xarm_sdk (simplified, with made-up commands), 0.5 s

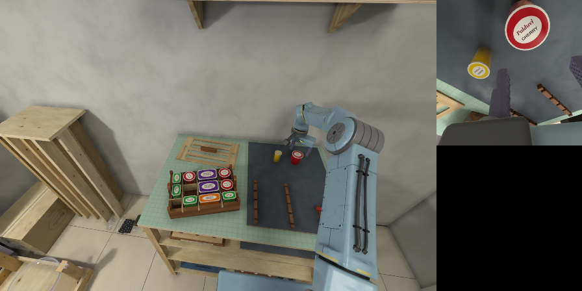R 722 -76 118, 0 0 -100, -50 -87 0, 64. Camera 22 196 739, 73 10 -68, 13 -99 0
arm.set_servo_cartesian([722.4, -75.7, 118.5, -179.9, 0.3, -29.8])
arm.set_gripper_position(751)

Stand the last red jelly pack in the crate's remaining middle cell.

arm.set_servo_cartesian([730.6, -80.0, 110.9, -179.9, 0.2, -29.8])
